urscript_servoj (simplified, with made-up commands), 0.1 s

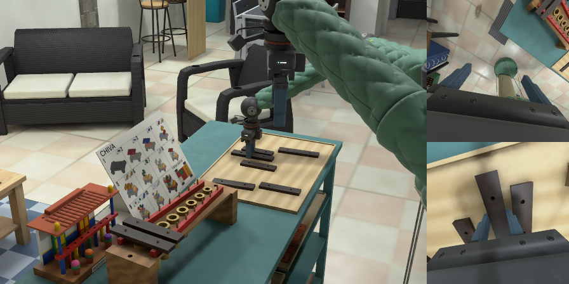R joints 81 80 -111 84 91 -60 23, 636 -779 22, -1 0 -100, -33 -94 0, 35. L joints 119 62 -85 117 -63 110 -120, 589 316 636, 0 0 -100, 0 -100 0, 110. Torso joints 790. Base. Camera 644 1303 1003, 6 -91 -41, -100 -7 0
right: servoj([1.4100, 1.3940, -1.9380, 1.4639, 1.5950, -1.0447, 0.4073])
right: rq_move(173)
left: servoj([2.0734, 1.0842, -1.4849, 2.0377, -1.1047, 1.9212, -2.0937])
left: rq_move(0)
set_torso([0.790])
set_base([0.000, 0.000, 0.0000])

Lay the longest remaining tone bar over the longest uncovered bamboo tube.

right: servoj([1.4264, 1.4109, -1.9205, 1.4856, 1.5854, -1.0769, 0.4137])
right: rq_move(252)
left: servoj([2.0737, 1.0851, -1.4846, 2.0384, -1.1044, 1.9213, -2.0937])
set_base([0.000, 0.000, 0.0001])
